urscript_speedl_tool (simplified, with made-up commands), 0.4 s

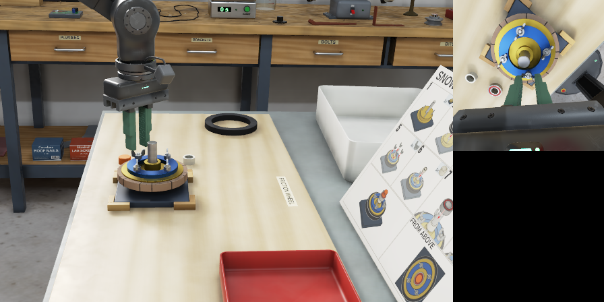R -148 398 1034, 0 100 0, -70 0 -72, 20. Base. Camera 500, 1 37 93, 100 -4 0

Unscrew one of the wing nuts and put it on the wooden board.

speedl(in_tool([0.001, -0.002, 0.000, -0.02, 0.00, 1.95]), a=5)
rq_move(208)
set_base([0.000, 0.000, 0.000])
